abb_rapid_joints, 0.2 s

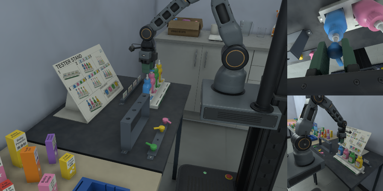R joints 2 19 115 0 46 11, 460 -13 196, -1 0 -100, -22 -98 0, 25. Torso joints 545. Base. Camera 229 1121 609, 19 -88 -44, -97 -22 2
MoveAbsJ [1.9,19.1,115.3,0.1,46.1,10.5], vmax, fine, tool0;
g_MoveTo 25.3;
Set_torso [545.2];
Set_base [0.0,0.0,0.0];

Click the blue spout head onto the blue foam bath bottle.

MoveAbsJ [1.9,20.4,115.6,0.1,44.6,10.5], vmax, fine, tool0;
g_MoveTo 16.9;
